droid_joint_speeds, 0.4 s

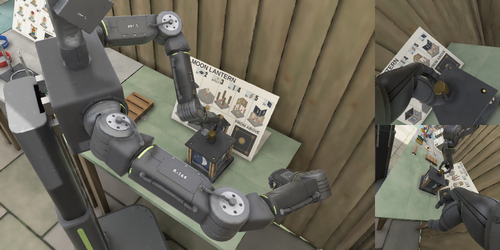R joints 69 61 -84 68 124 -74 -96, 504 -361 1054, 0 0 -100, -3 100 0, 18, tips 12 17 105, 13 61 105, 5 36 62, -8 33 55, -18 33 50. L joints 84 5 -123 101 42 -78 127, 450 -26 991, -1 -1 -100, -98 -22 2, 28, tips 12 -19 105, 20 -59 106, 6 -59 105, -8 -33 55, -18 -33 50. Torso joints 915. Base. Camera 18 -743 2020, 27 59 -76, 91 -41 1

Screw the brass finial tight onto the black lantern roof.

[0.01, 0.00, 0.00, 0.03, -0.01, 0.01, 0.03, 0.77, 0.000, 0.000, 0.000, 0.000, 0.000, 0.000, 0.000, 0.000, 0.000, 0.000, 0.000, 0.000, 0.000, 0.000, 0.000, 0.26, -0.05, -0.31, 0.14, -0.10, 0.39, 0.00, 0.87, 0.003, -0.014, -0.002, -0.002, 0.007, -0.002, 0.000, 0.005, -0.001, 0.000, 0.000, 0.000, 0.000, 0.000, 0.000, -0.001, 0.000, 0.000, 0.000]
